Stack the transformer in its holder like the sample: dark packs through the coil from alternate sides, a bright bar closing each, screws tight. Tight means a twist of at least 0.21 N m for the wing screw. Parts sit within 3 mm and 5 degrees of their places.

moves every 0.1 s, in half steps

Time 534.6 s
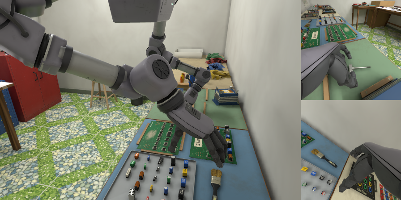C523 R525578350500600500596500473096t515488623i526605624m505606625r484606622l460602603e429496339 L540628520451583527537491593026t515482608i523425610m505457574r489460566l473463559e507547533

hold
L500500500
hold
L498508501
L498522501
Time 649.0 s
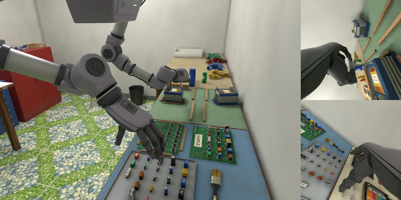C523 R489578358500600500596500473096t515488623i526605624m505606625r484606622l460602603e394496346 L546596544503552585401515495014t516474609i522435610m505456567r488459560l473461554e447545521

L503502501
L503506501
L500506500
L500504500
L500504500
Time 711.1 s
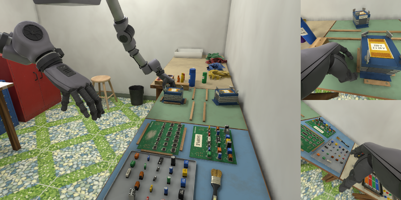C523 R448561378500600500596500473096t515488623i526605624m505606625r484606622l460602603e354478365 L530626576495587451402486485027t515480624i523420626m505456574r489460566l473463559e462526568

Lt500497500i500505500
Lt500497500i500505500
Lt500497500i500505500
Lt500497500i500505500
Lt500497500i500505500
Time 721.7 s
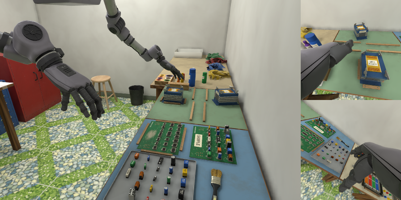C523 R448561378500600500596500473096t515488623i526605624m505606625r484606622l460602603e353478366 L532602578496586448402487486029t557400575i530362603m505350606r481364605l458386593e446514588

Lt496501502i499508507m500514509r499492494l498491493
Lt498517511i495541524m500554520r502523513l502508505
Lt490531513i492574524m500590494r507575510l510547513
Lt477541507i493573512m500585463r508595474l516575489
Lt470540498m500550450r505570448l513565463
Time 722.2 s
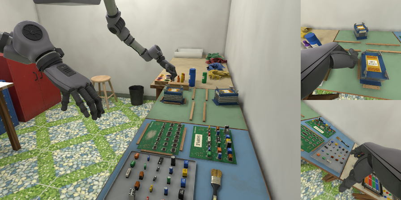C523 R448561378500600500596500473096t515488623i526605624m505606625r484606622l460602603e353478366 L532602578496586448402487486000t540434587i522438628m505451596r488449599l470446595e446514588

Lt477528496l506533461
Lt488514495i500506499r500503480
Lt495504497m500501496l500501494
L502498499502502499500t498503497i500505498l500500495
L504490494504500492500m500500499
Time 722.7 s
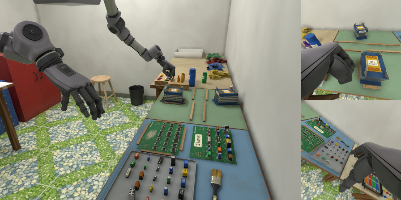C523 R448561378500600500596500473096t515488623i526605624m505606625r484606622l460602603e353478366 L532602578496586449402487487000t522455582i521451625m505457574r489460566l473463562e446514588

L508482486505498485500
L509478478509498478500
L506478475514494474500i500498501
L490480474520484473500i500498501
L477486479523480481500
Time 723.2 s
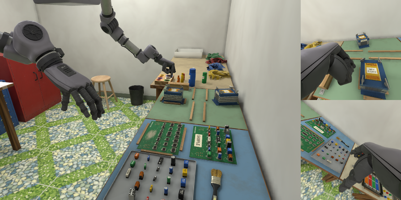C523 R448561378500600500596500473096t515488623i526605624m505606625r484606622l460602603e353478366 L533596573519590462403511478000t521456580i520454624m505456574r489460566l473463559e434513588

L469496486517484494500
L473500491511490502500e478486510
L476502494508494504500e496476525
Re498504505 L484502497503496503500e504480522
Le505488513
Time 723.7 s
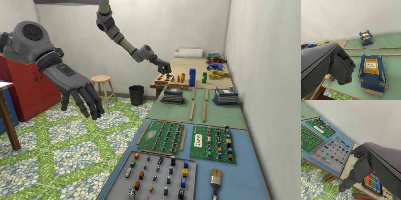C523 R448561378500600500596500472096t515488623i526605624m505606625r484606622l460602603e353478365 L526596571521593471405513472000t521456580i520453624m505456574r489460566l473463559e428510590

hold
hold
hold
hold
L499502496502500499500
L491506488507498495500
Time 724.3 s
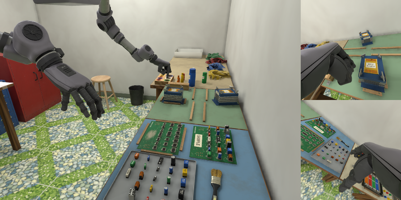C523 R448561378500600500596500473096t515488623i526605624m505606625r484606622l460602603e353478365 L526596571521593472405513472000t521456580i520453624m505456574r489460566l473463559e428510590

L478510476513494489500
L466514466520488486500
L457514463527482488500
L451508465531478491500
L452502473528478496500
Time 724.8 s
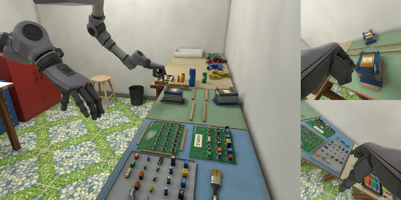C523 R448561378500600500596500473096t515488623i526605624m505606625r484606622l460602603e353478365 L517599564533594495411529465000t521456580i520453624m505456574r489460566l473463559e414518575

L459500481523482498500
L472500489515488499500
L489498498
hold
hold
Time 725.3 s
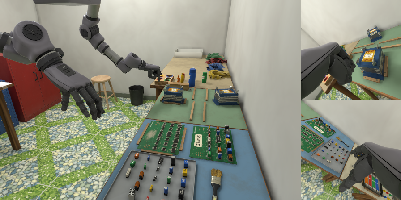C523 R448561378500600500596500473096t515488623i526605624m505606625r484606622l460602603e353478365 L511599562534594509415535460000t521456580i520453624m505456574r489460566l473463559e408520566

hold
L500502500501500502500 B501500500
B508503500
B520508500
B531512500
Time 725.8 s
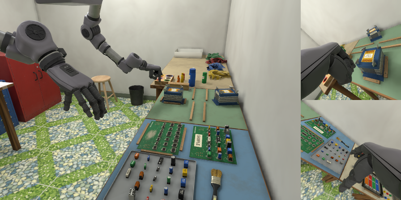C523 R452561378500600500596500473096t515488623i526605624m505606625r484606622l460602603e357478366 L514599562533594509415534460000t521456580i520453624m505456574r489460566l473463559e412520566

B532513500
B523509500
hold
hold
hold
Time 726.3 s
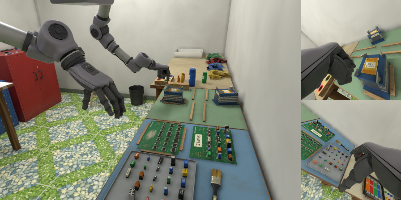C523 R463561380500600500596500473096t515488623i526605624m505606625r484606622l460602603e368478367 L526599564533594509415534460000t521456580i520453624m505456574r489460566l473463559e422520567

L502498499
hold
hold
hold
hold
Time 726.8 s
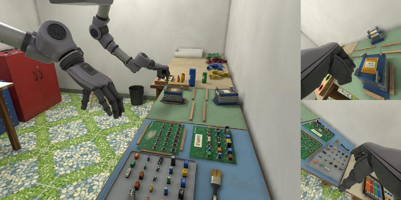C523 R462561380500600500596500473096t515488623i526605624m505606625r484606622l460602603e367478367 L525599563533594509415534460000t521456580i520453624m505456574r489460566l473463559e422520567

L499520503
L495538504
L495548504
L496548506
L500534506
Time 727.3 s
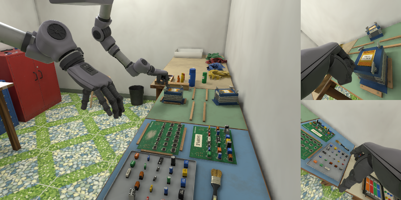C523 R462561379500600500596500473096t515488623i526605624m505606625r484606622l460602603e367478367 L524609565533594509415534460000t521456580i520453624m505456574r489460566l473463559e426523566

L503518509
L505506509
L505502509
L505500507i500497501
L502500506500500500500
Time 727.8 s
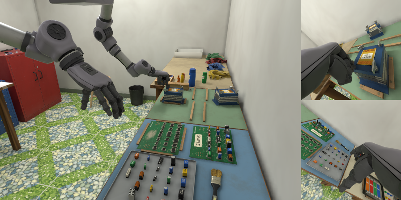C523 R462561379500600500596500473096t515488623i526605624m505606625r484606622l460602603e367478367 L525611565533594508415534460000t521457580i520457623m505456574r489460566l473463559e428523567

hold
hold
L497498503
L492496503
L489496510i500495502
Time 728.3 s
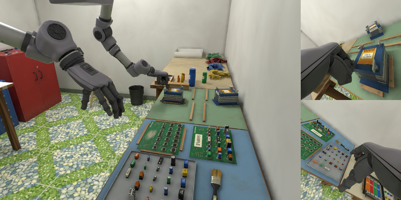C523 R463561379500600500596500473096t515488623i526605624m505606625r484606622l460602603e368478367 L524610566533594508415534460000t521457580i520455624m505456574r489460566l473463559e427523567

L490496519
L497498522i500498501
L505500526
L512500527
L520498520
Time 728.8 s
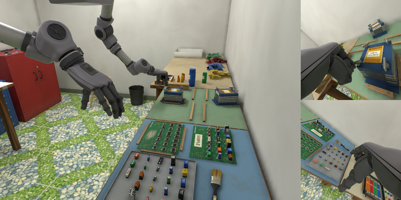C523 R462561380500600500596500473096t515488623i526605624m505606625r484606622l460602603e368478367 L525610571533594508415534460000t521456580i520456623m505456574r489460566l473463559e428521571

L528498511
L532498499i500495502
L524500485
L513500472
L502500471i500501500
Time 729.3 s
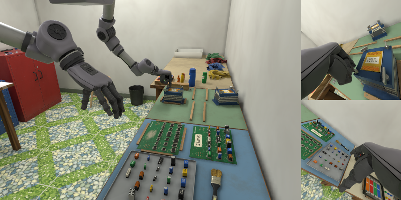C523 R462561379500600500596500473096t515488623i526605624m505606625r484606622l460602603e367478367 L531610569533594508415534460000t521456580i521451625m505456574r489460566l473463559e432524569

L495500474
L487500477
L482500479i500501500
L475500490
L472500500
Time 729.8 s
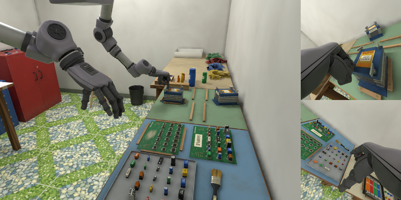C523 R463561379500600500596500473096t515488623i526605624m505606625r484606622l460602603e368478367 L526610564533594509415534460000t521456580i520452625m505456574r489460566l473463559e428524565

L478500515
L482502526
L492502531
L501500532
L510500528
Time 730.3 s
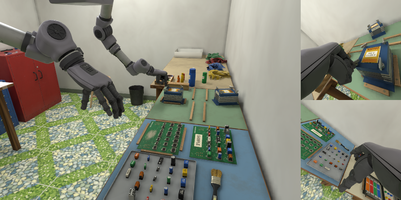C523 R462561379500600500596500473096t515488623i526605624m505606625r484606622l460602603e368478367 L524610570533594508415534460000t521456580i520456624m505456574r489460566l473463559e427521570

L518500519
L514498510
hold
hold
Li500496501
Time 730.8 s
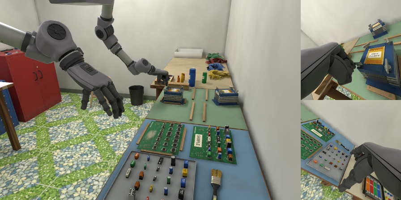C523 R462561380500600500596500473096t515488623i526605624m505606625r484606622l460602603e368478367 L526610572533594508415534461000t521457580i520456623m505456574r489460566l473463559e429521571

L506500500
L517500500501500497500
L527500499i501493503
L526500490500498500500i501492503
L519500476i500494502
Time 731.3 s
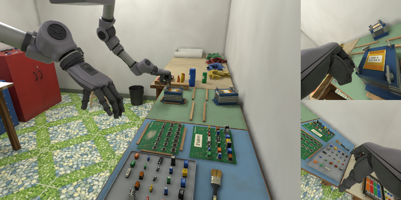C523 R463561380500600500596500473096t515488623i526605624m505606625r484606622l460602603e368478367 L531610571534594509415535460000t521456580i521451625m505456574r489460566l473463559e432523570

L506500470i500496501
L497500474i500501500
L490500478i500502499
L484500478i500503499
L476502486
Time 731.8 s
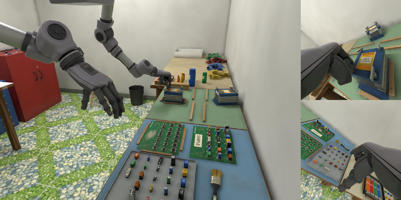C523 R463561379500600500596500473096t515488623i526605624m505606625r484606622l460602603e367478367 L529610564534594509415535460000t521456580i520452625m505456574r489460566l473463559e430525565

L471502496i500503499
L476500509i500502500
L482500521i500501500
L493500528i500499500
L500500530
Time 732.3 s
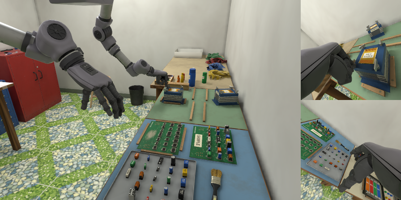C523 R463561379500600500596500473096t515488623i526605624m505606625r484606622l460602603e368478367 L524610567534594509415535460000t521456580i520455624m505456574r489460566l473463559e427522568

L507500530i500498501
L514498527i500498501
L524498519i500497501
L531500510
L530500495i500495502
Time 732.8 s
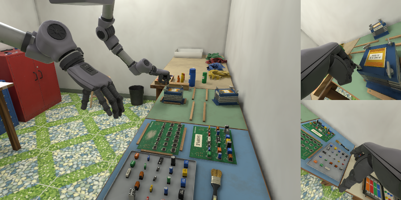C523 R462561380500600500596500473096t515488623i526605624m505606625r484606622l460602603e368478367 L529610572534594509415534460000t521457581i520456623m505456574r489460566l473463559e431522571

L525500480i500496501
L513500472i500496502
L504498471i500495502
L494500472i500497501
L486500473i500498501
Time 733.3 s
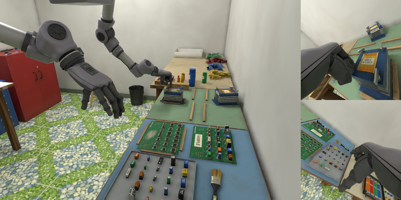C523 R463561379500600500596500473096t515488623i526605624m505606625r484606622l460602603e368478367 L530610565534594509415535460000t521456580i521448626m505456574r489460566l473463559e431525566

L476502481i500502500
L471502491i500504499
L472500506
L479498518i500502499
L488500526
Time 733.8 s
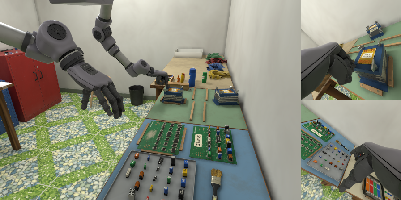C523 R462561380500600500596500473096t515488623i526605624m505606625r484606622l460602603e368478367 L524610566534594509415535460000t521456580i520453624m505456574r489460566l473463559e426523566

L500500528
L507500525i500501500
L510500528i500499501
L521500522i500499501
L529500515i500495502
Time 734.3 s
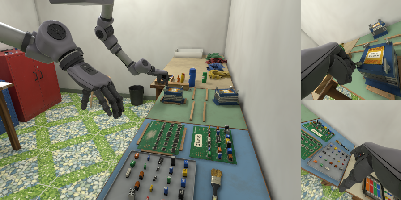C523 R462561380500600500596500473096t515488623i526605624m505606625r484606622l460602603e368478367 L526610572534594509415534460000t521456580i520458622m505456574r489460566l473463559e429522571

L532498499
L529498485
L518500474i500494502
L507500472
L496500472
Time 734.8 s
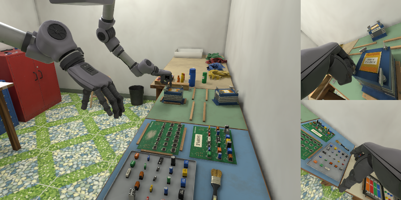C523 R463561380500600500596500473096t515488623i526605624m505606625r484606622l460602603e368478367 L531610567534594509415535460000t521456580i521451625m505456574r489460566l473463559e432524567

L488500473
L481500477
L476502486
L470502498i500501500
L473500512i500502499
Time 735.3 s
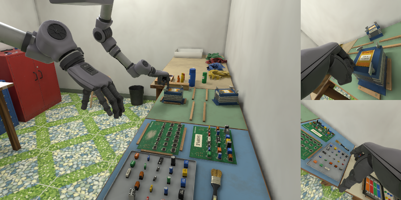C523 R463561379500600500596500473096t515488623i526605624m505606625r484606622l460602603e368478367 L525610564534594509415535460000t521456580i521449626m505456574r489460566l473463559e427524565

L481500524i500503499
L491500529i500502499
L497500522i500505498
Li500502499
hold
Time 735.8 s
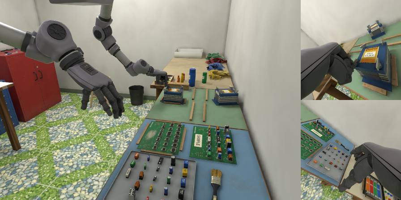C523 R462561379500600500596500473096t515488623i526605624m505606625r484606622l460602603e368478367 L523610568534594509415534460000t521456580i520456623m505456574r489460566l473463559e427522568

Li500499501
L501498502
L499488498
L498478494500502500500i500496501
L499476496i500496501
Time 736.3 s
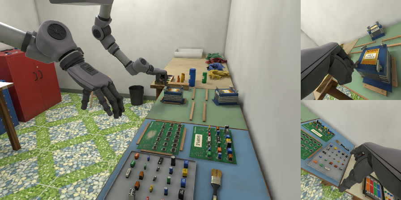C523 R463561380500600500596500473096t515488623i526605624m505606625r484606622l460602603e368478367 L523607567534594509415534461000t521456580i520455624m505456574r489460566l473463559e425521569

L499480498i500498501
L500488500
hold
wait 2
Lt500499502i500497501m500500501
Lt499501516i501485504m500499512
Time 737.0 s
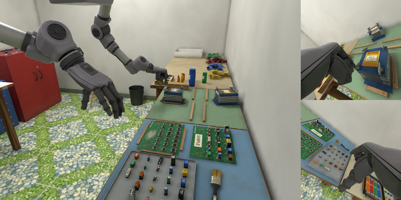C523 R462561380500600500596500473096t515488623i526605624m505606625r484606622l460602603e368478367 L523605567534594509415534461000t521456581i520452625m505456574r489460566l473463559e424520570

Lt496517538i503465505m500490532
Lt494546541i504455501m500461547
Lt495551526i504460497m500441537
Lm500448518
Lt499519498i501487497m500475504
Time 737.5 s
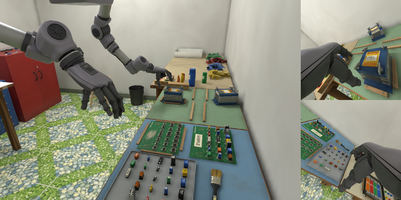C523 R462561380500600500596500473096t515488623i526605624m505606625r484606622l460602603e368478367 L523605567534594509415534461086t515504625i525401627m505404626r489460566l473463559e424520570

Li501493498m500490500
Lt500504499
Lm500497499
L503492497500498500500t500493501i500504501m500503499
L508478493499492503500t500489501i499508501m500507499
